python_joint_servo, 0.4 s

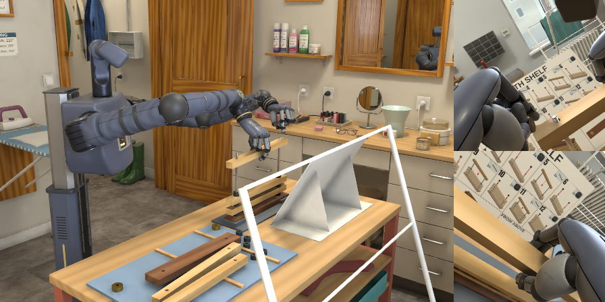R joints 109 9 -102 75 73 -91 94, 634 -38 213, -2 -3 -100, 86 -51 0, 16, tips 15 31 124, 23 63 126, 6 62 125, -10 41 63, -21 40 57. L joints 76 31 -50 67 103 -51 -27, 717 96 276, 24 -55 -80, -56 60 -57, 0, tips 21 -44 80, 18 -47 124, 6 -44 74, -10 -40 66, -22 -39 60. Torso joints 676. Base. Camera 760 -1720 687, -14 96 -26, 99 14 0
right.servo_j([1.900, 0.165, -1.776, 1.311, 1.280, -1.596, 1.640])
right.gripper.move(0.016)
right.move_thumb(0.015, 0.031, 0.124)
right.move_index(0.023, 0.063, 0.126)
right.move_middle(0.006, 0.062, 0.125)
right.move_ring(-0.010, 0.041, 0.063)
right.move_little(-0.021, 0.040, 0.057)
left.servo_j([1.318, 0.540, -0.870, 1.161, 1.794, -0.882, -0.477])
left.gripper.move(0.000)
left.move_thumb(0.021, -0.044, 0.080)
left.move_index(0.018, -0.047, 0.124)
left.move_middle(0.006, -0.044, 0.074)
left.move_ring(-0.010, -0.040, 0.066)
left.move_little(-0.022, -0.039, 0.060)
torso.move(0.676)
base.move(0.000, 0.000, 0.000)

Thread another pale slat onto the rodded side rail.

right.servo_j([1.900, 0.165, -1.776, 1.314, 1.279, -1.597, 1.643])
right.gripper.move(0.018)
right.move_thumb(0.015, 0.030, 0.124)
right.move_index(0.023, 0.063, 0.125)
right.move_middle(0.006, 0.064, 0.125)
right.move_ring(-0.010, 0.040, 0.066)
right.move_little(-0.021, 0.040, 0.059)
left.servo_j([1.318, 0.540, -0.869, 1.162, 1.794, -0.882, -0.477])
left.move_index(0.017, -0.048, 0.125)
left.move_middle(0.006, -0.043, 0.075)
